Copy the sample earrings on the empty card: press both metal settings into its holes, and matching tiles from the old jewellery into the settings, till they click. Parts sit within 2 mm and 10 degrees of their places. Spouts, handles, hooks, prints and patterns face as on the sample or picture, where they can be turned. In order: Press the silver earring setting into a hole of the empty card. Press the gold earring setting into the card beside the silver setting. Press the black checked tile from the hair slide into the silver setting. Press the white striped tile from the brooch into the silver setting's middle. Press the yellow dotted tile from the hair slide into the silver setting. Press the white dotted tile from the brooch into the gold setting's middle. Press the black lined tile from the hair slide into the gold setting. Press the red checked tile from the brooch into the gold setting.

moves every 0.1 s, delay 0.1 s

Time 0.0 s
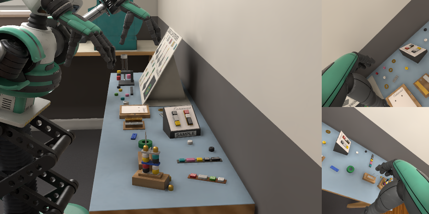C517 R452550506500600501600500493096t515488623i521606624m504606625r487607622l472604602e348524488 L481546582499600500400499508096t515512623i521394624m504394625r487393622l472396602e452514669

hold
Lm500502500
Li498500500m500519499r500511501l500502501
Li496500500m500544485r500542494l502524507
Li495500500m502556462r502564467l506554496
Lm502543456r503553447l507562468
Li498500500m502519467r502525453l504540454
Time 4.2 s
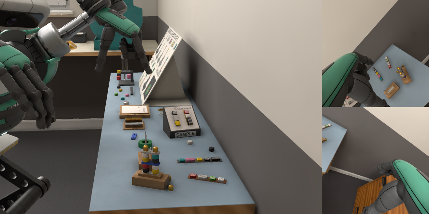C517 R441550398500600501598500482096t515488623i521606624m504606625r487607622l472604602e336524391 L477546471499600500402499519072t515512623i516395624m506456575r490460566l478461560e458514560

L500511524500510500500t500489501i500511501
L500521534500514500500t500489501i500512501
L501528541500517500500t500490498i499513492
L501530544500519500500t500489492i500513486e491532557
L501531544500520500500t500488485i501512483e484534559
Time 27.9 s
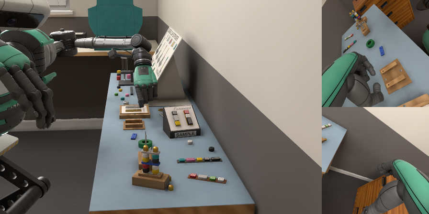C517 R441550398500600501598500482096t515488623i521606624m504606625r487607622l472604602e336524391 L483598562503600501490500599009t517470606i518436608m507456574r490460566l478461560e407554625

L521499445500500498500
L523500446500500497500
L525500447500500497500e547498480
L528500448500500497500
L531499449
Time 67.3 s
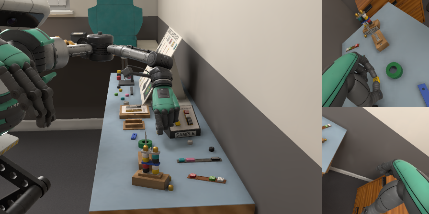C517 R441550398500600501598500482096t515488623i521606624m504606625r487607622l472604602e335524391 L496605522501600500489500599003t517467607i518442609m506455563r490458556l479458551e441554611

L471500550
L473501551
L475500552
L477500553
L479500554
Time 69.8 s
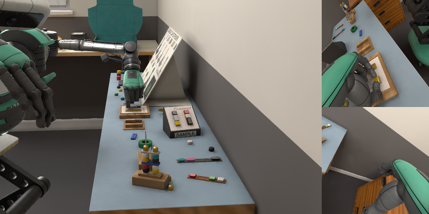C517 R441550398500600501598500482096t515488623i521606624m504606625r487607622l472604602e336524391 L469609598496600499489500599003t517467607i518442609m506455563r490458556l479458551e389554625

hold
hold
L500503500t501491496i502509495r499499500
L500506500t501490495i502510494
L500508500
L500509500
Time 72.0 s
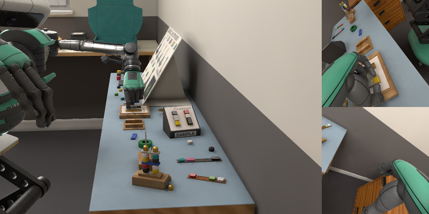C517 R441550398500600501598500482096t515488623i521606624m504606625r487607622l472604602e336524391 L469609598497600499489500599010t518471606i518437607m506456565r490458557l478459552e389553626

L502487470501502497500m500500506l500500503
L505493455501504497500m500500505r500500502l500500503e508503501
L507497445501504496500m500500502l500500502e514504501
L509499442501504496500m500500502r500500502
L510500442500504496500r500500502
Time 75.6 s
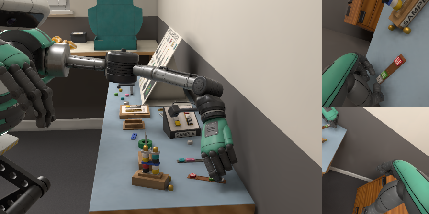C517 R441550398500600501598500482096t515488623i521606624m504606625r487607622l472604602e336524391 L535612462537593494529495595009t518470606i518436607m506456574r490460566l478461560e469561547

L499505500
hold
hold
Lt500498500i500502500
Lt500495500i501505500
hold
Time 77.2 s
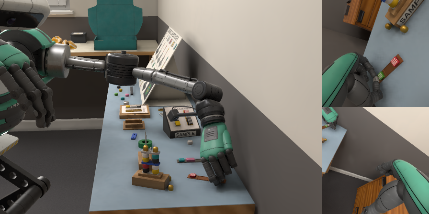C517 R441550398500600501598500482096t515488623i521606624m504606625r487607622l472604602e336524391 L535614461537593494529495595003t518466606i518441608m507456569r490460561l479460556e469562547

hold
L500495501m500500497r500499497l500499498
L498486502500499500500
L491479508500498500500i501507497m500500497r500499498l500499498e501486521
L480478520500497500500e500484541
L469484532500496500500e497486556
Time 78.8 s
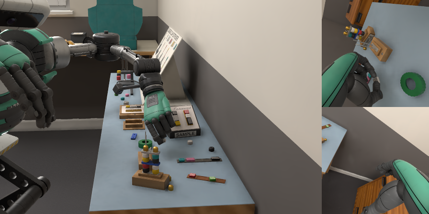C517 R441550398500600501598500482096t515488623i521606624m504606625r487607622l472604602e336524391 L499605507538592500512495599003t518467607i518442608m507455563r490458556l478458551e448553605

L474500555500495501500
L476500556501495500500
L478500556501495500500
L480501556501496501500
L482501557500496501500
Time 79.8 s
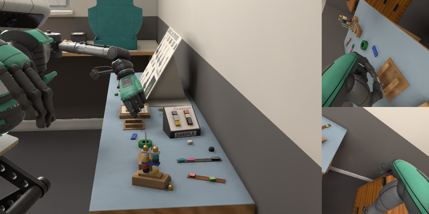C517 R441550398500600501598500482096t515488623i521606624m504606625r487607622l472604602e336524391 L479605563538592507495495600003t518467607i518442608m507455563r490458556l478458551e390556626

L493501554500496501500
L496502545500496500500
L498504532
L499506518t501494497i501505497r500499499
L499504508t501496498i501503498r500499500
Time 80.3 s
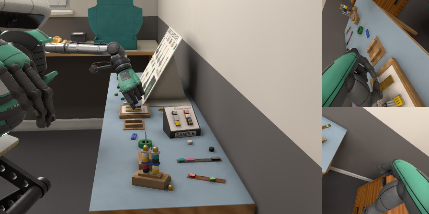C517 R441550398500600501598500482096t515488623i521606624m504606625r487607622l472604602e336525391 L476606587537593509488496599003t518467607i518442608m507455563r490458556l478458551e377557623

Lt500497498m500500502r500500501l501501501
Lm500501503r500501502l501501502
Lr500501502
L500499500500499501500m500501502r500500502
L501500500500500505500
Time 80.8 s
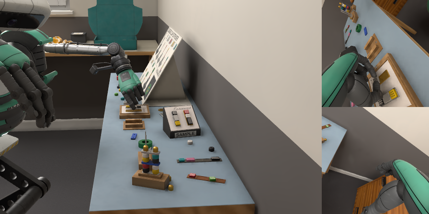C517 R441550398500600501598500482096t515488623i521606624m504606625r487607622l472604602e336525391 L476607589537593509488495599003t518467606i519442608m507456565r490458558l478459553e377557623

L501500500499500509500
L502500500499501511500
L502500500499500512500
L501501500499500512500
L501501500498500512500
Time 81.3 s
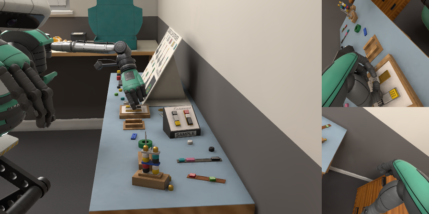C517 R441550398500600501598500482096t515488623i521606624m504606625r487607622l472604602e336525391 L476607589523597508489495599003t518467606i519442608m507456566r490458559l479459553e384556625

L501501500
L500502500
L499504500
L499504500
L500503500
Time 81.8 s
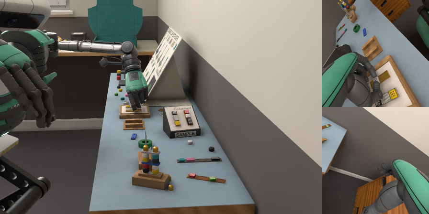C517 R441550398500600501598500482096t515488623i521606624m504606625r487607622l472604602e336525391 L476609589513599506489495599003t518467606i519442608m507456566r490458559l479459553e389555625

hold
hold
L500503500t501494497i501505498
L500505500t501493496i501506497m500499499r499500498l500500499
L500507500500500501500t501492496i501507497m500499498
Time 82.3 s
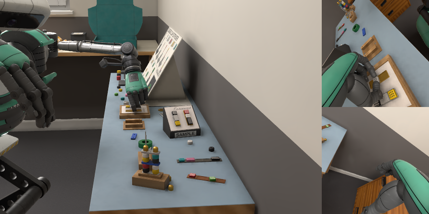C517 R441550398500600501598500482096t515488623i521606624m504606625r487607622l472604602e336525391 L476609589513599506489495599003t518467606i519442607m507456566r490458559l479459553e389555625

L500508500t501491496i501508496r500499498l500499498
L500508500i501509496m500500498r500499498
Lt501490496
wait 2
L500504500t501495498i501505498
L500500500t501500500i500501500
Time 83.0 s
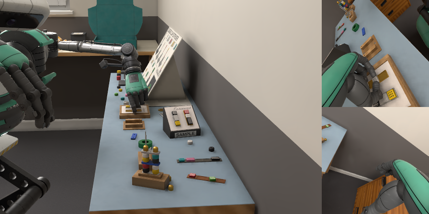C517 R441550398500600501598500482096t515488623i521606624m504606625r487607622l472604602e336525391 L476610589512599506489495599003t518466606i519441607m507456563r490457556l478458551e389555626

L500500500t500501500i500499500
L500500500t500502501i500498500
Lt500503501i500497500
Lt500503500i500497500
Li499497500
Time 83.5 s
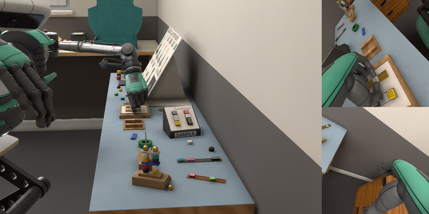C517 R441550398500600501598500482096t515488623i521606624m504606625r487607622l472604602e336525391 L476610589512599506489495599006t518468607i519440607m507456563r490457556l478458551e389555625

Li499498500m500501505r500501502l500500502
L500494499i499498501m500500506r500502506l501502505
L500485498500500499500m500500506r500501504l500501503
L502476489m500500506r500501503l501502505
L505473475501500498500m500501505r500502504l500500503
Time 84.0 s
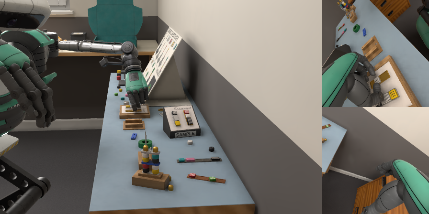C517 R441550398500600501598500482096t515488623i521606624m504606625r487607622l472604602e336525391 L476607589513599506489495599009t518470606i518436607m507456569r490459560l478459555e389555625

L509477460501501497500l500500502e515502502
L513487450500500496500l500500502e524502501
L516494444500500497500r500500502
L518500443500500497500
L521500443500500496500r500499501
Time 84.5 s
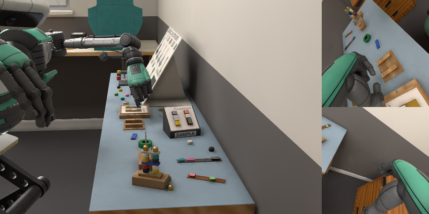C517 R441550398500600501598500482096t515488623i521606624m504606625r487607622l472604602e336524391 L481598569517598507489494599009t518470606i518436608m507457574r490461565l478460558e398554626

L523500444500500496500r500499501l501501501
L526500445500500496500
L528500446500500496500
L530500448500500496500
L533500449500500496500e552496474
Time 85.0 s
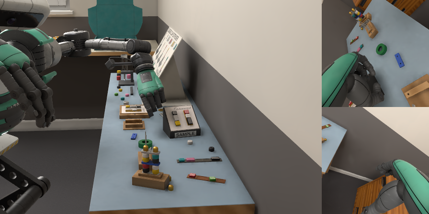C517 R441550398500600501598500482096t515488623i521606624m504606625r487607622l472604602e336524391 L493598541523597508489494599009t518470606i518436608m507457574r490460566l479461560e423553621

L535500451500500496500
L537500452500500495500
L539501454500500496500
L541500456500500496500
L543500458500500496500e536498458
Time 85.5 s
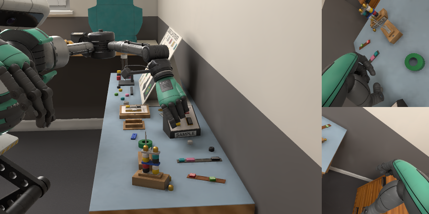C517 R441550398500600501598500482096t515488623i521606624m504606625r487607622l472604602e336524391 L510598516528596508489495599009t518470606i518436608m507457574r490460566l479461560e448552605

L545501459500500495500e533497455
L544507463500500495500
L540517468501500496500
L531524477500500496500
L519527488
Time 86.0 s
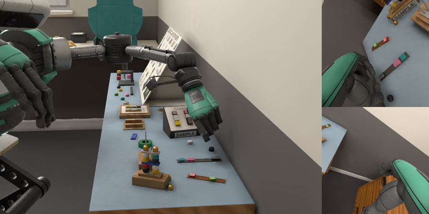C517 R441550398500600501598500482096t515488623i521606624m504606625r487607622l472604602e336524391 L531601496534594509489494599009t518470606i518436608m507457574r490460566l479461560e463553583

L509523497500500497500
hold
L501503501500500499500
hold
hold
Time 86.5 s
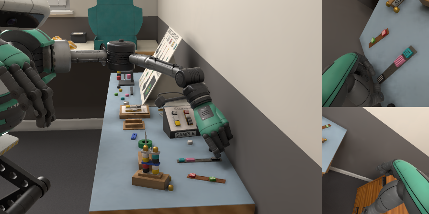C517 R441550398500600501598500482096t515488623i521606624m504606625r487607622l472604602e336524391 L536610492537593509489495599009t518470606i518436608m507457574r490460566l479461560e465557578

L500505499
L499509497
L499510497
L500508499
hold
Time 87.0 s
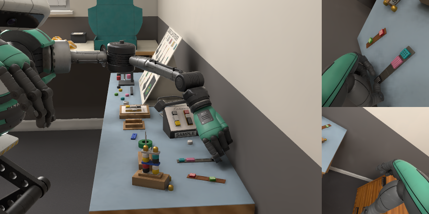C517 R441550398500600501598500482096t515488623i521606624m504606625r487607622l472604602e336524391 L536613492537593509489495599009t518470606i518436608m507457574r490460566l479461560e466558577

L500502501
hold
Lt500495500i501505500
hold
Li501505500
Li500505500
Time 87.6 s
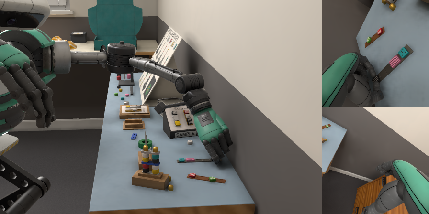C517 R441550398500600501598500482096t515488623i521606624m504606625r487607622l472604602e336524391 L536614492537593509489495599003t518466606i518440608m507457574r490460566l479461560e466559577

Lt500502500i500501499
Lt500500499i500503498m500499499r500500499l500500499
Lt501496498i501504497m500500497r500500497l500500497
Li501505498
Lt500494498i501506498m500500497r500500497l501500497
Li501507497m500500497r500500497l501499497
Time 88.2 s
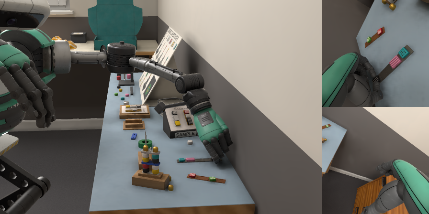C517 R441550398500600501598500482096t515488623i521606624m504606625r487607622l472604602e336524391 L536614492537593509489495599003t518467606i518441607m507457571r490460564l479461557e466559577

Lm500500497
Lt501494497m500500497r500500497l500500498
Lm500500497r500500497l500500498
L500499500
L499490500m500500497r500499497l500499498e500493501
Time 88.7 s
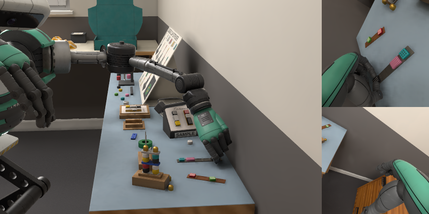C517 R441550398500600501598500482096t515488623i521606624m504606625r487607622l472604602e336524391 L536613492537593509489495599003t517467606i518442608m507457567r490460560l479460554e466559577

L496480503e498488506
L485473511
L472474520m500499498r499499499l500499499
L461482529
L455491535
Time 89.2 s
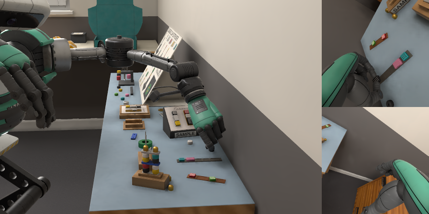C517 R441550398500600501598500482096t515488623i521606624m504606625r487607622l472604602e336524391 L530605496537592509489495599003t518467606i518442608m507456564r490459557l479459552e463554584

L453499540m500499500r500498499e466497548
L455500542e463497544
L456500543
L458501545500499501500
L460501547
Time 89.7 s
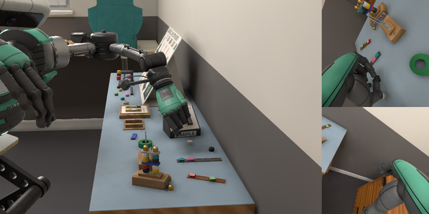C517 R441550398500600501598500482096t515488623i521606624m504606625r487607622l472604602e336524391 L508602515538592509489495599004t518467606i518442608m507455563r490457556l478459551e446553607

L462501549
L464500550
L466500551
L468500553
L470501554e433503511
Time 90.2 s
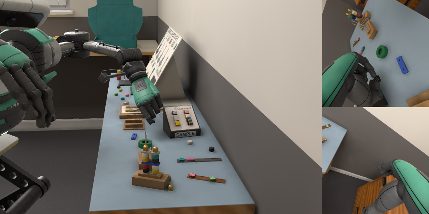C517 R441550398500600501598500482096t515488623i521606624m504606625r487607622l472604602e336524391 L490602540538592509488495599004t518467606i518442608m507455563r490457556l478459551e417554623

L472501555e435505504
L475500556e440506498
L478500558500499501500e444505494
L480501558e452506491
L483502555e460505491
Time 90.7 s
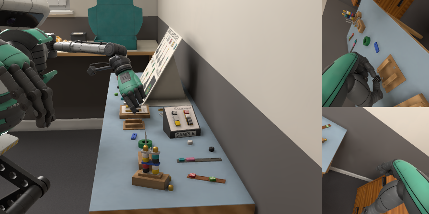C517 R441550398500600501598500482096t515488623i521606624m504606625r487607622l472604602e336524391 L477602567537592509488495599004t518467606i518442608m507455563r490457556l478459551e385556625

L486504550e471504492
L491510536e484504494
L495515520
L499513508
hold
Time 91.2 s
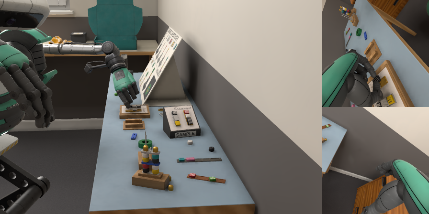C517 R441550398500600501598500482096t515488623i521606624m504606625r487607622l472604602e336525391 L471606588537593509487495599004t518467606i518442608m507455563r490457556l478459551e372559621

hold
hold
hold
L499501500500500502500
L498501500500500504500
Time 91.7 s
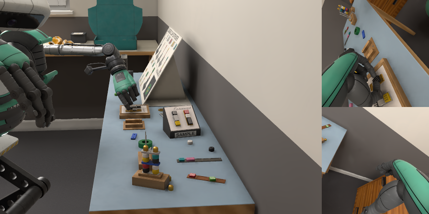C517 R441550398500600501598500482096t515488623i521606624m504606625r487607622l472604602e336525391 L471607588537593509487495599004t518467606i518442608m507455563r490457556l478459551e372558621

L499502500
L499503500
L499504501
L500503501
hold
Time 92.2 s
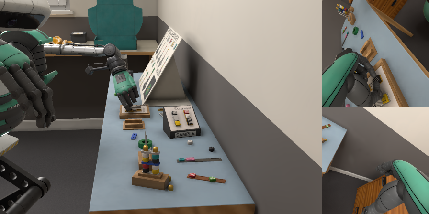C517 R441550398500600501598500482096t515488623i521606624m504606625r487607622l472604602e336525391 L471609588533594509487495599004t518467606i518442608m507455563r490457556l478459551e373558622

hold
L500503500t500493497i502508496
L500506500t500492496i502510495
L500508500t500491496
L500510500
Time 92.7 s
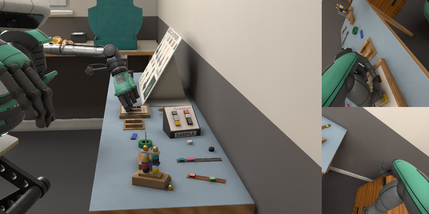C517 R441550398500600501598500482096t515488623i521606624m504606625r487607622l472604602e336525391 L471609588534594510487495599003t518467606i519442608m507455563r490457556l478459551e373558622

hold
hold
hold
L500504501t501495498i501505498
L499500501t500500501i500501500
Lt500501500i500499500
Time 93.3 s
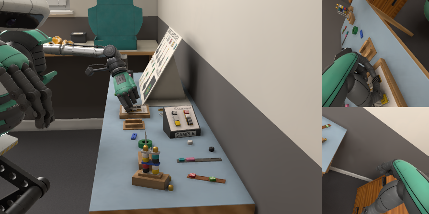C517 R441550398500600501598500482096t515488623i521606624m504606625r487607622l472604602e336525391 L471609588533594509487495599004t518467606i519442607m507455563r490457556l478459551e373558622

L499500500t500502500i500498500
Lt500503500i500497500
L500500500t500504500i500497500
Lt500502500i499497500
L501495498i499497500m500501505r500500503l500501503
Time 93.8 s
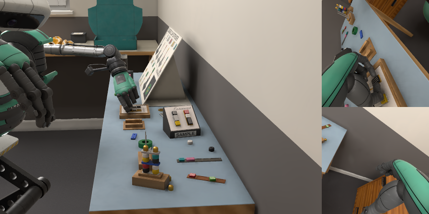C517 R441550398500600501598500482096t515488623i521606624m504606625r487607622l472604602e336525391 L471609588533594509487495599008t518470606i519439607m507455563r490457556l478459551e373558622

L502487495500501501500m500502507r500501504
L507485485500502502500i500498501m500502507r500502507l501503504
L513490470499503503500m499500506r500501504l501501504
L518496457499504503500m499500505r500500503l500500503
L521498450500505504500r500500502l500500503
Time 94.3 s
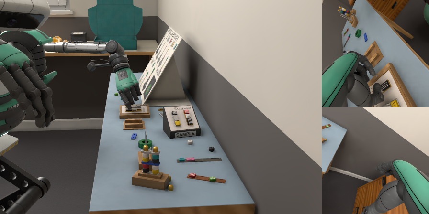C517 R441550398500600501598500482096t515488623i521606624m504606625r487607622l472604602e336525391 L473605583531595508490495599010t518471606i518436608m507457571r490459562l479461556e379556624

L522499447500505504500m500500502r500500502
L523499446500505504500
L523499446499505504500r500501501l501500501
L523499446499505504500r500501501
L523499447500505504500
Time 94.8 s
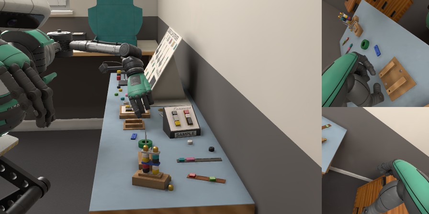C517 R441550398500600501598500482096t515488623i521606624m504606625r487607622l472604602e336525391 L484605556524597506499494600010t518471606i518436608m506457574r490459565l479461559e406554625

L522499446500505504500r500501501l500500501e561495480
L522500446500505503500r500500501
L523499447500505503500
L522501447500505504500
L523499446500505504500
